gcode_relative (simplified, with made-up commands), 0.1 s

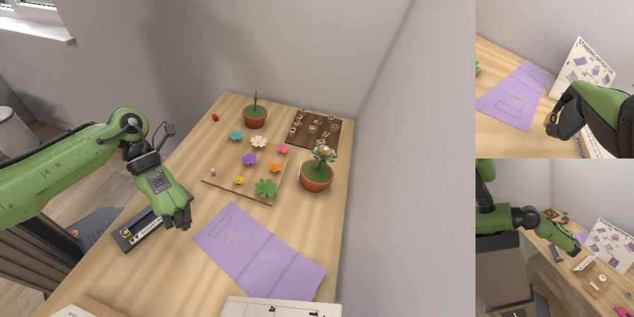R 309 -488 110, -8 -12 -99, 1 -99 12, 12, tips 15 27 124, 15 64 125, 7 45 64, -10 42 57. Base. Camera 256 -746 565, 44 51 -74, 76 -65 -1

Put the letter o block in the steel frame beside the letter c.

G91 G1 X-14.0 Y15.6 Z-9.9 A1.9 B-0.3 C1.1 S0.0
